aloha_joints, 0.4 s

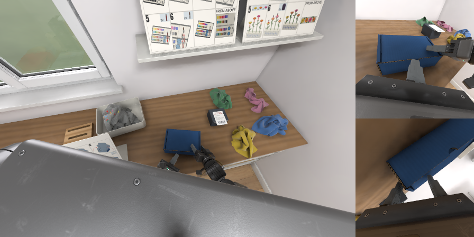R joints 7 28 -78 103 33 -31 -126, 386 -57 67, 71 45 -54, -20 87 45, 64. L joints -36 5 -35 108 19 -3 -11, 292 59 99, 88 -28 -37, -30 -95 0, 0. Torso joints 926. Base. Head 12 58. Camera 117 14 807, 52 11 -85, 21 -98 0
[-0.630, 0.080, -0.607, 1.878, 0.326, -0.049, -0.200, 0.00, 0.125, 0.494, -1.353, 1.793, 0.584, -0.534, -2.191, 0.59, 0.926, 0.000, 0.000, 0.000, 0.209, 1.012]

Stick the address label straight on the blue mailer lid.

[-0.387, 0.145, -0.573, 2.064, 0.221, -0.615, -0.313, 0.00, 0.136, 0.578, -1.272, 1.873, 0.532, -0.560, -1.961, 0.58, 0.926, 0.000, 0.000, 0.000, 0.211, 1.009]
